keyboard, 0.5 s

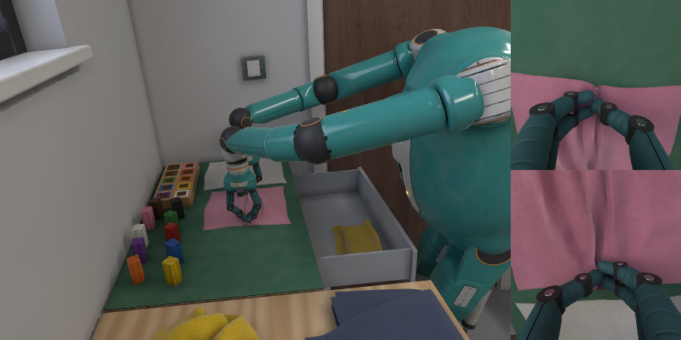R -80 600 1194, 0 100 1, -100 0 1, 0, tips 0 0 141, 12 10 145, -12 12 144. L -87 598 1016, 2 100 0, -100 2 -1, 0, tips 0 2 144, 12 -10 145, -12 -10 146. Base. Camera 1415, -4 41 91, 100 10 0

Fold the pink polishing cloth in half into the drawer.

R> r2 thumb 0 2 1 index 0 -1 1 middle 0 -2 0 L> r4
